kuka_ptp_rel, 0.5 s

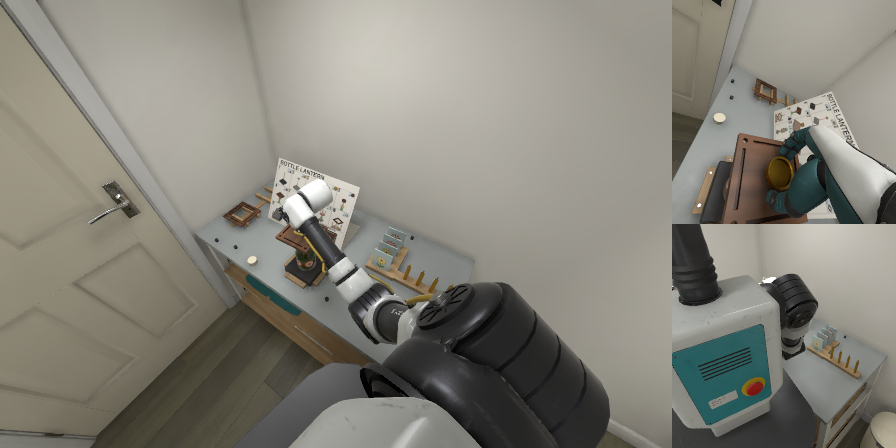R joints 22 14 93 9 -79 8, 549 -332 974, 0 -1 -100, 99 -14 0, 52, tips 15 13 124, 24 80 125, 6 80 125, -10 40 66, -21 39 60. Torso joints 456. Base. Head -41 46. Camera 52 -57 1559, 52 -46 -72, -66 -75 0

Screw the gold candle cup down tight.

PTP_REL {A1 11.79, A2 8.35, A3 -17.03, A4 37.07, A5 -11.86, A6 -54.84}
